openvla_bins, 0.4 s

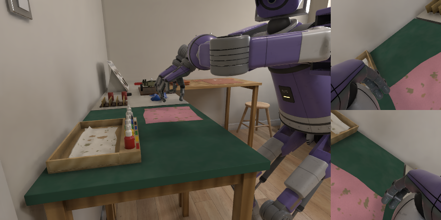R 6 -100 969, 0 96 26, -99 3 -12, 58, tips 15 10 125, 24 83 126, 6 83 125, -10 40 66. L 30 -50 783, 0 97 26, 99 -3 12, 58, tips 15 -11 125, 24 -83 125, 6 -83 126, -10 -40 66. Base. Camera 259, -3 -96 -26

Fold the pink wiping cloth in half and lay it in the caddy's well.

129 150 135 128 128 128 153 128 128 128 128 128 128 128 128 128 128 128 128 128 149 135 128 128 128 153 128 128 128 128 128 128 128 128 128 128 128 128 128 128 128
